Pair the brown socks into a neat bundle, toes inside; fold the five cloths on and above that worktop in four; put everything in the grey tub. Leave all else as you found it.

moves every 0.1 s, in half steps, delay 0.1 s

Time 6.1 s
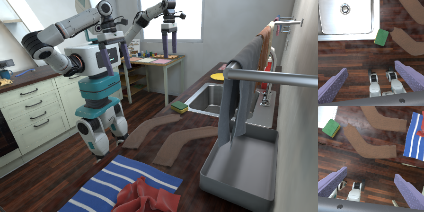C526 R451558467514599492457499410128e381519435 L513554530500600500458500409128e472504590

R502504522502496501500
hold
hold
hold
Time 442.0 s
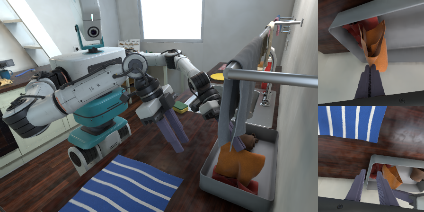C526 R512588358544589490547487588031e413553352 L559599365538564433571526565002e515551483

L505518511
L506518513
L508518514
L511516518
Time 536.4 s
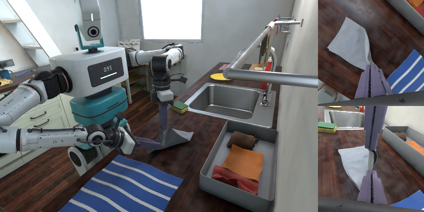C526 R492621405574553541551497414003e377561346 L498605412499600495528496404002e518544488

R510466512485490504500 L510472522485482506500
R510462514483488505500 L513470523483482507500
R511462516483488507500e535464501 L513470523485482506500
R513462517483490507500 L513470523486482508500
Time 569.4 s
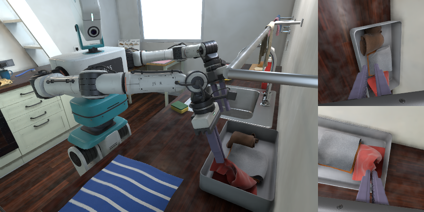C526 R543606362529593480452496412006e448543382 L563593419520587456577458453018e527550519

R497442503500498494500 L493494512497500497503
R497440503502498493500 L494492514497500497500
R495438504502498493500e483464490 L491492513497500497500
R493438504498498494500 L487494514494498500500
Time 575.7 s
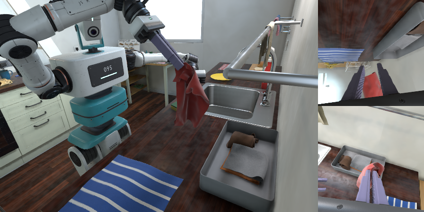C526 R515536386562575476463500407006e409507368 L532588434491550414599500489034e516564563

R504502499512516497500 L492498492498494499500
R505504496515518496500e502494506 L491498490498492499500
R505504496517522495500 L488496487496492501500
R505502496519524493500 L488496485496492501500
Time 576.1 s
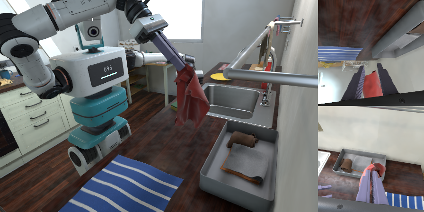C526 R516536386561575476452511413006e410506369 L530588432495548413600500494034e516563564

R507502496519524493500 L488498487496490499500
R507502494519524495500 L486496485496490499500e503490495
R507504496519524495500 L488496485496490501500
R507504496521524494500 L488496487496490501500
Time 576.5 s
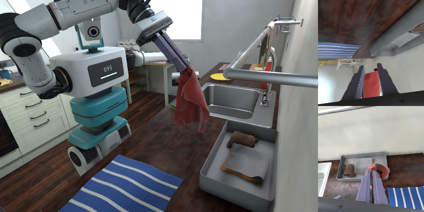C526 R517537385560576475437525426005e411506370 L527587428501546411600500501034e516562563

R507504496521524494500 L486498487498492499500
R507502496519524495500 L486498485496492499500
R507502496519524495500 L488498485496490501500
R505502496519524495500 L488496487496490501500
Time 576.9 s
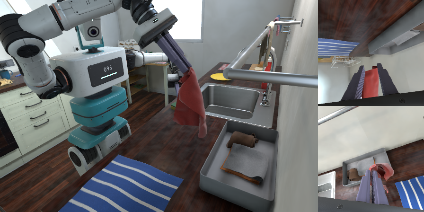C526 R519538384558578477427538444005e413506371 L524587425508543410600500508034e517563561

R505502496519526495500 L488496485496490499500
R507504496519526495500 L488496485496490499500
R507504496519524495500e504496505 L490498486496490501500
R507502496519524493500 L490498486498492499500e507512481
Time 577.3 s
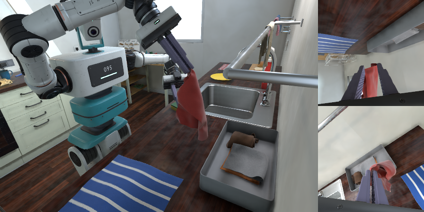C526 R520538383557579477419548466005e415507371 L521586422515540410599500516034e519566558

R505502495517526493500 L488496485498492499500e509512479
R505502495517526495500 L488496485496490499500e508514475
R507502496519526495500 L489498484496490499500
R508504498519526493500 L490498486498492499500
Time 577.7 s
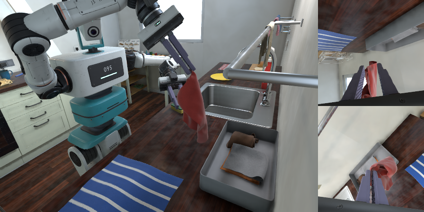C526 R522539382556580477417555489005e416506373 L519585419521538410597500523034e520569553

R507504496517526493500 L490498486498492499500
R507502494517524495500 L488496487496490499500
R505504496519524495500 L490496486496490499500
R505504496519526495500 L489496484496492499500
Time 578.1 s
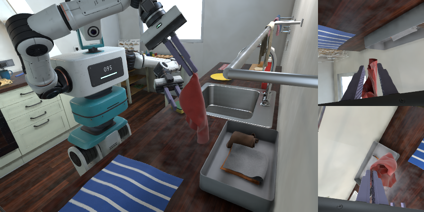C526 R523540381555581478420558514005e418507373 L516584416528535411595500530034e522573547

R507502496517526495500 L489498484496492499500
R507502496517526493500 L490498486498490499500
R505502496517524493500 L490498486498492499500
R503502497515520496500 L490498488498494499500
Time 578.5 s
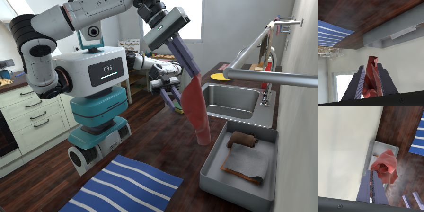C526 R525540380554581478428558537005e419507374 L514584412534533412593500536034e523578539

R504502499512516497500e502496508 L493498491498494501500
R504502499508512498500 L496498493498494501500
R502498499504506499500 L497498497
R500500500502502499500
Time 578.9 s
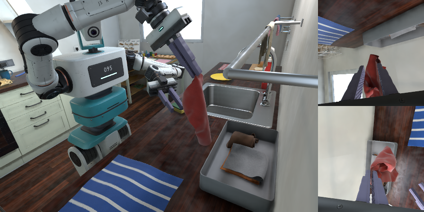C526 R525541380553582479434556550005e420507375 L513583410538531413592500540034e523580533

hold
hold
hold
hold
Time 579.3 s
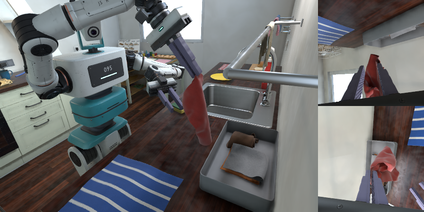C526 R525541380553582479434556550005e420507375 L513583410538531413592500540034e523581533

hold
hold
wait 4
L505500505498506499500
L513500509498514499500
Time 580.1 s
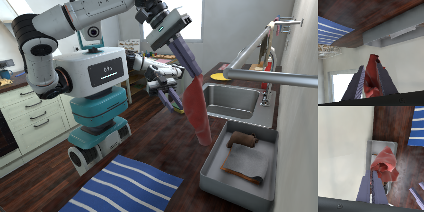C526 R525541380553582479434556550005e420507375 L513583410537531413592500539034e523581533

L520500513496520499500
R500500500 L523498514494524500500
L525498516494530500500e489452572
L525498516494532500500
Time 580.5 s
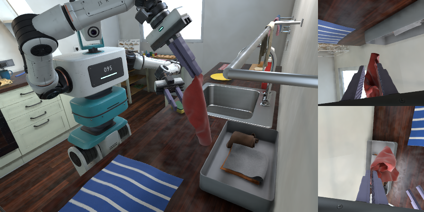C526 R525541380553582479434556550005e420507375 L517583413523528407597501524034e521577546

L524496510494528500500
L513498503496528499500
L509496495494524500503
L506494490492518502500
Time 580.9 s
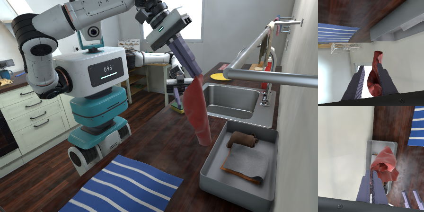C526 R525541380553582479434556550005e420507375 L522583415502524403600500502034e520563556

L504498493496512501500
L519498503499508498500
L518500503498508499500
L510500499498510501500
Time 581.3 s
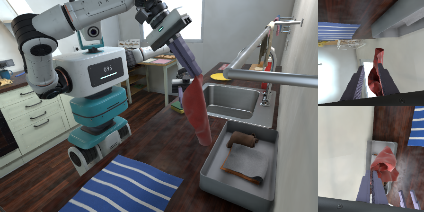C526 R525541380553582479434556550005e420507375 L525582414494520402600500493037e521542550

L509502495498514501500
L516498491494522502500
L519498486492528502500e511486441
L520500484492532502500e515512440
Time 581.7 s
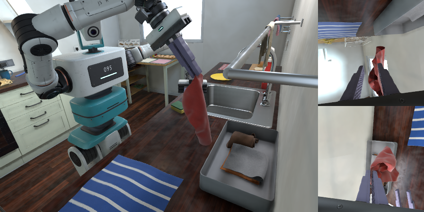C526 R525541380553582479434556550005e420507375 L528581413480516403598500480037e522534542

L519500485491530505500e516528439
L518500483491528505500e514534438
L516498483492524502500e510532439
L513498486494518502500e505526451
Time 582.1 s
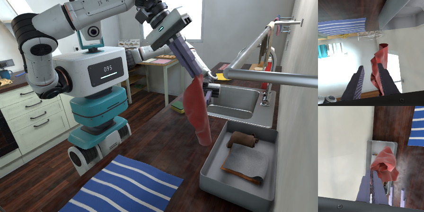C526 R525541380553582479434556550005e420507375 L532582409458509410591501458037e525538528

L510498491496512501500
hold
hold
L500498500
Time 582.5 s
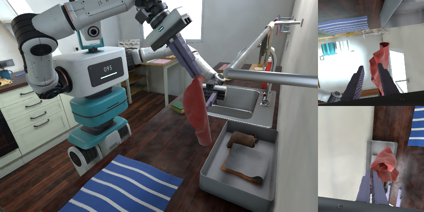C526 R525541380553582479434556550005e420507375 L533582408451507413587501451037e526542520

hold
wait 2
L496500495
L492500488500500500497
L488502480
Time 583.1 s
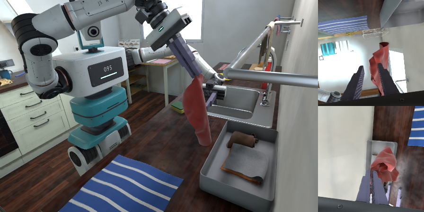C526 R525541380553582479434556550005e420507375 L533581408451507413587500451037e526542520

L487504475
L484502473
L484502473
L484502473
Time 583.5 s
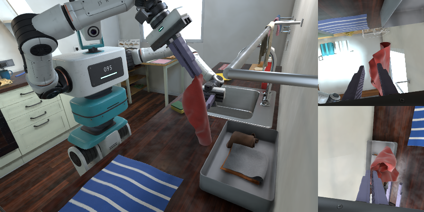C526 R525541380553582479434556550005e420507375 L530582402451507413587500451034e526543517

L487502475
L488502480
L492502488
L496500495
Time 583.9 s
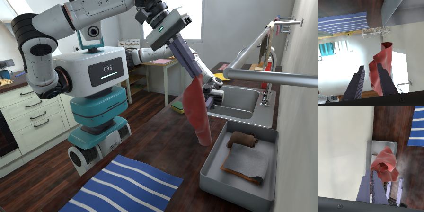C526 R525541380553582479434556550005e420507375 L527582397451507413587500451034e526543513

L499500498
L500500500500500500466
L500500500
hold
hold
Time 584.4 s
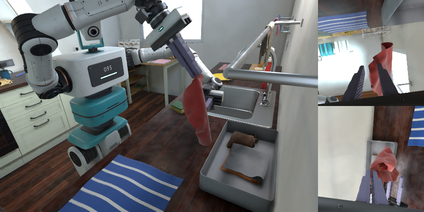C526 R525541380553582479434556550005e420507375 L527582396451507413587501451034e526543513

hold
hold
hold
hold
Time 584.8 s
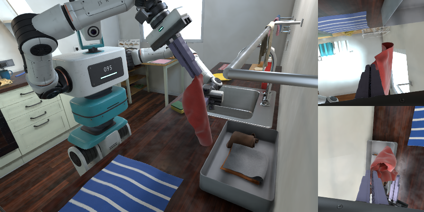C526 R525541380553582479434556550005e420507375 L527582396451507413587501451002e526543513

hold
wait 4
Le498494494
Le497488488
Le494482485
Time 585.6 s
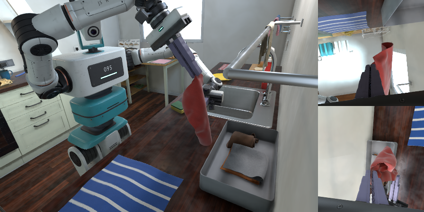C526 R525541380553582479434556550005e420507375 L527582396451507413587501451002e526543512

R498500499 L501496504501496498500
R495502497 L503486510503492497500
R493504496498498501500 L507478519508488498500
R490504494 L508472523510484497500
